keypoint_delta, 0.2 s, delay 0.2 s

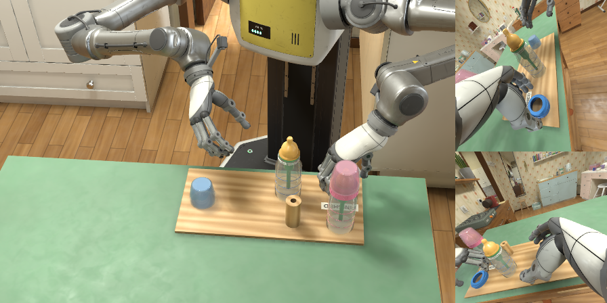R -23 970 1052, 69 63 -36, -46 0 -89, 75, tips 11 5 134, 25 97 135, 6 96 135, -11 97 131. L 210 1053 994, 0 100 -1, 93 0 38, 74, tips 11 -6 134, 25 -96 135, 6 -96 136, -11 -97 131. Camera 1106, -3 70 72, 100 4 0

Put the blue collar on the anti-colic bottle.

R500500500502500504498500496t500500500i500500500m500500500r500499500 L500523500486500497509499506t501494500i500507500m500506500r500505500
